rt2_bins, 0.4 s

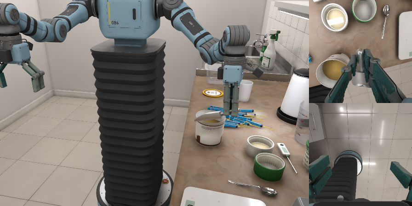R 552 -212 241, 0 0 -100, 0 -100 0, 120. L 451 468 186, 11 5 -99, 97 -21 10, 14. Camera 1223 373 536, -89 -18 -41, -20 98 0

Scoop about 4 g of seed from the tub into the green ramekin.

0 128 128 128 128 128 128 0 118 129 142 172 115 91 254
